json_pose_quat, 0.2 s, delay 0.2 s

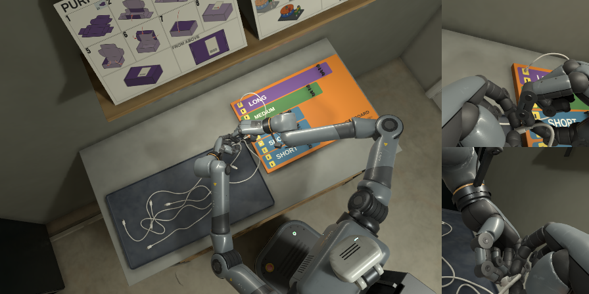R 599 -188 136, 21 46 -87, 86 35 39, 0, tips 17 35 108, 25 53 109, 6 44 69, -13 41 62. L 594 -177 118, -54 -65 -53, -84 38 38, 0, tips 17 -36 106, 25 -55 109, 6 -44 65, -13 -41 57. Base. Camera 325 154 1508, 22 -19 -96, -78 -62 -5
{"right": {"position": [0.599, -0.188, 0.136], "rotation": [0.034, -0.511, -0.819, -0.257], "gripper": 0.000, "thumb": [0.017, 0.035, 0.108], "index": [0.025, 0.053, 0.109], "middle": [0.006, 0.044, 0.069], "ring": [-0.013, 0.041, 0.062]}, "left": {"position": [0.594, -0.177, 0.118], "rotation": [0.473, 0.546, -0.685, 0.101], "gripper": 0.000, "thumb": [0.017, -0.036, 0.106], "index": [0.025, -0.055, 0.109], "middle": [0.006, -0.044, 0.065], "ring": [-0.013, -0.041, 0.057]}, "base": [0.000, 0.000, 0.000]}

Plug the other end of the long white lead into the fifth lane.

{"right": {"gripper": 0.011, "thumb": [0.017, 0.027, 0.108], "index": [0.025, 0.066, 0.109], "middle": [0.006, 0.044, 0.075], "ring": [-0.013, 0.040, 0.066]}, "left": {"position": [0.594, -0.178, 0.118], "thumb": [0.018, -0.044, 0.102], "index": [0.024, -0.043, 0.101], "middle": [0.006, -0.045, 0.064], "ring": [-0.013, -0.043, 0.057]}, "base": [0.000, 0.000, 0.001]}
